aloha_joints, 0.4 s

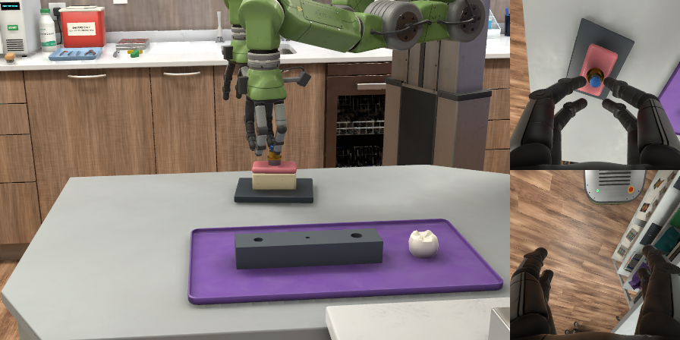R joints -9 -59 95 77 119 149 38, 357 -153 108, 0 0 -100, 0 100 0, 126, tips 18 -74 147, 18 74 147, -18 74 147, -18 -74 147. L joints 3 -19 95 29 50 -134 -55, 500 218 102, -1 0 -100, 21 98 -1, 23, tips 18 19 147, 18 -20 146, -18 -19 147, -18 19 147. Torso joints 768. Base. Camera 1073 1292 449, -43 -85 -31, -89 46 -1
[0.051, -0.333, 1.662, 0.505, 0.865, -2.330, -0.967, 0.18, 0.018, 0.019, 0.147, 0.018, -0.020, 0.146, -0.018, -0.019, 0.147, -0.018, 0.019, 0.147, -0.161, -1.029, 1.663, 1.339, 2.078, 2.599, 0.669, 1.00, 0.018, -0.074, 0.147, 0.018, 0.074, 0.147, -0.018, 0.074, 0.147, -0.018, -0.074, 0.147, 0.768, 0.000, 0.000, 0.000]

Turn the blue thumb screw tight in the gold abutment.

[0.087, -0.359, 1.692, 0.496, 0.854, -2.315, -0.100, 0.18, 0.018, 0.020, 0.147, 0.018, -0.021, 0.146, -0.018, -0.019, 0.146, -0.018, 0.019, 0.146, -0.161, -1.029, 1.663, 1.339, 2.078, 2.599, 0.669, 1.00, 0.018, -0.074, 0.147, 0.018, 0.074, 0.147, -0.018, 0.074, 0.147, -0.018, -0.074, 0.147, 0.768, 0.000, 0.000, 0.000]
